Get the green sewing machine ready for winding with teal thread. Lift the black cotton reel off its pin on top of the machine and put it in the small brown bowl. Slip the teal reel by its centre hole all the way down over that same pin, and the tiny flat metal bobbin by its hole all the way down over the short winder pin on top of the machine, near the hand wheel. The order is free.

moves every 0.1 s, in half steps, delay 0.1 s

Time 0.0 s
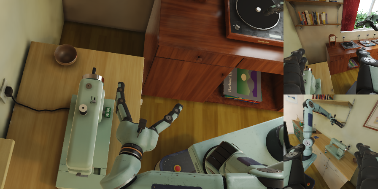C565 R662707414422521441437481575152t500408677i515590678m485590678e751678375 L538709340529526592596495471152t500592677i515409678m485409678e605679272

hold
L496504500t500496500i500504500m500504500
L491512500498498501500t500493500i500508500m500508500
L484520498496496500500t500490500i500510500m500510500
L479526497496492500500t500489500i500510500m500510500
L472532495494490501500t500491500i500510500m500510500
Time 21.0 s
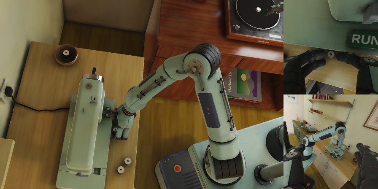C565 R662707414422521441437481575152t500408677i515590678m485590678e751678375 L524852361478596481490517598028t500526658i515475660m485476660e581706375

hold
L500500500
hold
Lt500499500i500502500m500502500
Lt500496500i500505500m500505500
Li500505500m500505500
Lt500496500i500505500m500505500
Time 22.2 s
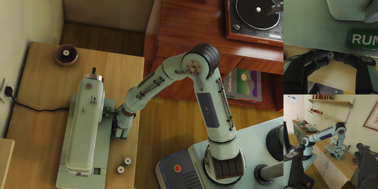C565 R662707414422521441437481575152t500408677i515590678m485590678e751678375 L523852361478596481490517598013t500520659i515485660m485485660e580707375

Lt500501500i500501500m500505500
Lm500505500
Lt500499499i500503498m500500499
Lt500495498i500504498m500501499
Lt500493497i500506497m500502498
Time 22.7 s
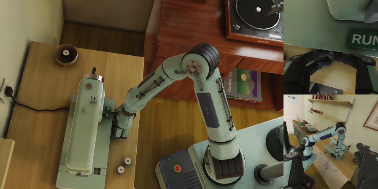C565 R662707414422521441437481575152t500408677i515590678m485590678e751678375 L523852361478596481490517598008t500519659i515486661m485491660e580707375

Lt500492496i500507496m500503498
Li500508496m500503498
Lt500493497i500509496
hold
Lt500494497i500510495m500501500
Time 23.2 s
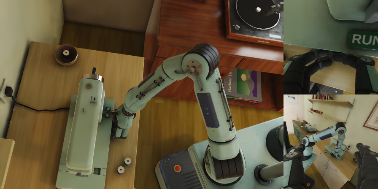C565 R662707414422521441437481575152t500408677i515590678m485590678e751678375 L523852361478596481490517598006t500517658i515485662m485493658e580707375

L502500499
L513500499
L525500497
L532500494500496500500
L536500492500494500500
L532500492500494500500
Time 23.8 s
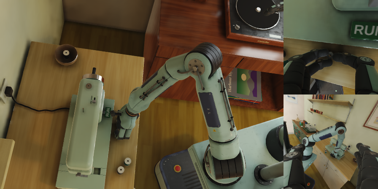C565 R662707414422521441437481575152t500408677i515590678m485590678e751678375 L528852360478596481489517598005t500517659i515485662m485494658e583706376

L525500493499494498500
L514500496
hold
hold
hold
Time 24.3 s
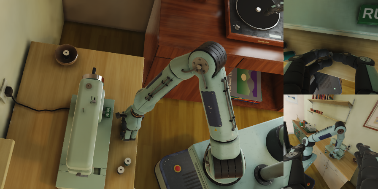C565 R662707414422521441437481575152t500408677i515590678m485590678e751678375 L533852359479596480485517597005t500517659i515485662m485494658e585705376

L500500500501500497500t500497499i500505497
L500500500502500495500t500500499i500501500
L498500501502500490500t500501500i500499500m500499500
L498500501502500486500
L496500500501500482500t500502500i500498500m500498500
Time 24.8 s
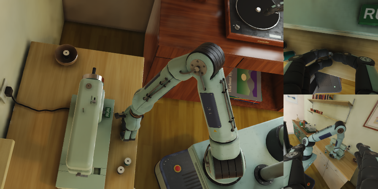C565 R662707414422521441437481575152t500408677i515590678m485590678e751678375 L533852359483597481486516598005t500517658i515485662m485494658e583705374

L496498500502500481500t500503500i500497499m500494501e456496465
L497500499502500481500t500506500i500495499m500488502
L497500497503500483500t500506500i500495499m500487502
L497500499501500488500t500503500i500496499
L498500501501500493500
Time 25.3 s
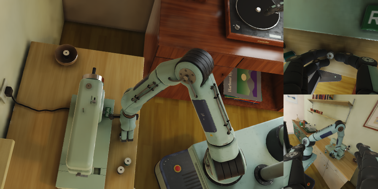C565 R662707414422521441437481575152t500408677i515590678m485590678e751678375 L533852358499598483488517598018t500522658i515480661m485484659e573704367

hold
Lm500499500
hold
hold
Lt500495500i500504499m500503500
Li500505500m500505500
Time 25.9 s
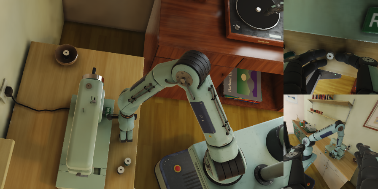C565 R662707414422521441437481575152t500408677i515590678m485590678e751678375 L533853359502599483489517598022t500523658i515478660m485479660e571704365

L498500501t500495500i500505500
Lt500497500i500505500m500505500
L500500500t500497500i500505500m500505500
Lt500497500i500505500m500505500
Lt500497500i500505500m500505500
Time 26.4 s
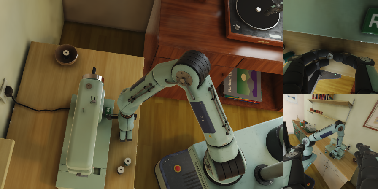C565 R662707414422521441437481575152t500408677i515590678m485590678e751678375 L533853359502599483489517598009t500517658i515486660m485486660e571705366

Lt500501500i500505500m500500501
Li500505500m500499500
Lt500500499i500501499m500501499
Lt500496498i500501498m500503498
Lt500494498i500502498m500505498
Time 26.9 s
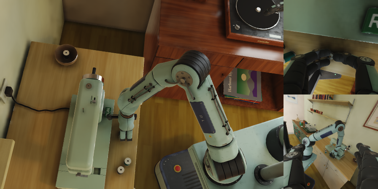C565 R662707414422521441437481575152t500408677i515590678m485590678e751678375 L533852359502599483489517598006t500517658i515490660m485487660e571704365

Li500503498
Li500504498m500505498
hold
hold
L500482500
L503462501
